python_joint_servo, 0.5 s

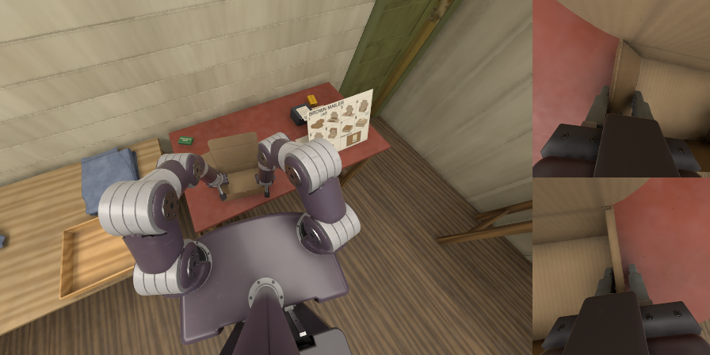R joints -18 45 71 59 34 -26 -20, 455 -120 25, 50 -10 -86, 2 -99 12, 26. L joints -11 35 80 47 44 -1 -33, 457 115 44, 31 -4 -95, 0 -100 5, 40. Torso joints 850. Base. Camera 3 -16 906, 44 -11 -89, -24 -97 0
right.servo_j([-0.309, 0.783, 1.244, 1.026, 0.593, -0.456, -0.344])
right.gripper.move(0.026)
left.servo_j([-0.194, 0.606, 1.404, 0.828, 0.776, -0.022, -0.578])
left.gripper.move(0.040)
torso.move(0.850)
base.move(0.000, 0.000, 0.000)

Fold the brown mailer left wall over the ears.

right.servo_j([-0.324, 0.824, 1.252, 0.995, 0.600, -0.506, -0.330])
left.servo_j([-0.242, 0.607, 1.655, 0.630, 0.429, -0.297, -0.202])
left.gripper.move(0.028)
torso.move(0.848)
base.move(0.000, 0.000, -0.001)
